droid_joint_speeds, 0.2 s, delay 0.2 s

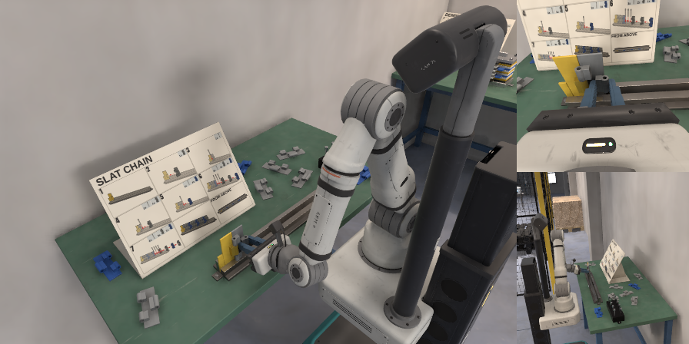R joints -86 20 140 -89 70 159, 294 339 69, 95 3 -32, 3 -100 0, 22. Torso joints 382. Base. Camera -250 730 782, 63 -52 -58, -67 -74 -6

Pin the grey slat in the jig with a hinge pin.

[0.00, 0.00, 0.00, 0.00, 0.00, 0.00, 0.66, 0.000, 0.000, 0.000, 0.00]
